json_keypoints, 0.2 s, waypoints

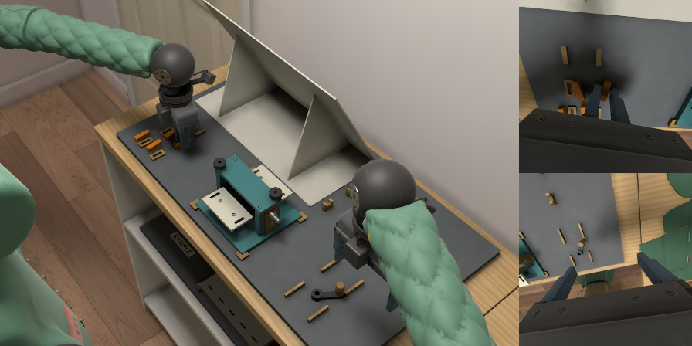R 573 -240 172, 0 0 -100, 4 -100 0, 109. L 555 332 38, 0 0 -100, -11 -99 0, 17. Camera 109 -620 1033, 39 56 -73, 82 -57 -1
{"right": {"points": [572.9, -239.9, 291.6, 569.9, -175.9, 171.3, 575.7, -304.9, 171.8]}, "left": {"points": [555.8, 332.6, 157.6, 553.4, 313.8, 37.7, 557.4, 350.9, 37.6]}}

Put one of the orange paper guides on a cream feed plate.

{"right": {"points": [573.1, -240.0, 291.5, 570.0, -176.0, 171.1, 575.6, -305.1, 171.8]}, "left": {"points": [556.1, 332.4, 154.1, 553.7, 313.6, 34.1, 557.8, 350.7, 34.0]}}
